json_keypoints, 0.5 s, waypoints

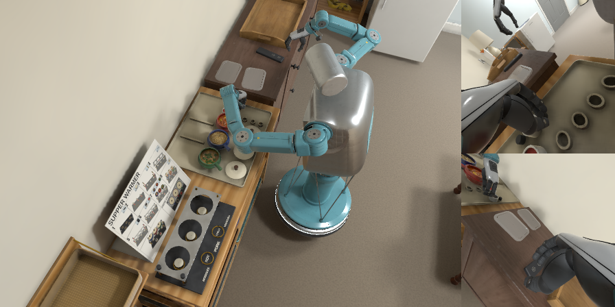R 355 -438 178, 0 0 -100, 99 16 0, 37, tips 15 21 124, 24 73 125, 7 73 125. L 529 -49 42, -1 0 -100, 17 99 0, 10, tips 15 -32 124, 24 -55 125, 7 -59 125. Base. Camera 165 1256 1579, 17 -54 -82, -94 -33 3
{"right": {"points": [354.9, -438.0, 297.8, 326.9, -442.9, 177.8, 383.3, -433.4, 177.8], "thumb": [15.3, 20.7, 124.2], "index": [24.0, 72.8, 125.0], "middle": [6.8, 73.0, 125.1]}, "left": {"points": [529.9, -48.6, 162.1, 531.6, -33.9, 42.1, 526.6, -63.2, 42.2], "thumb": [15.0, -31.9, 124.3], "index": [24.1, -54.8, 125.2], "middle": [6.7, -58.7, 125.4]}, "base": [0.0, 0.0, 0.000]}

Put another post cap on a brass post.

{"right": {"points": [354.5, -437.5, 297.9, 326.7, -442.3, 177.8, 382.6, -433.0, 177.9], "thumb": [15.4, 20.5, 124.2], "index": [24.0, 73.0, 125.1]}, "left": {"points": [532.9, 47.1, 239.2, 532.9, 57.1, 119.2, 532.8, 37.1, 119.2], "thumb": [16.5, -43.5, 120.8], "index": [22.8, -50.8, 123.3], "middle": [5.7, -53.1, 122.9]}, "base": [0.0, -0.2, 0.000]}
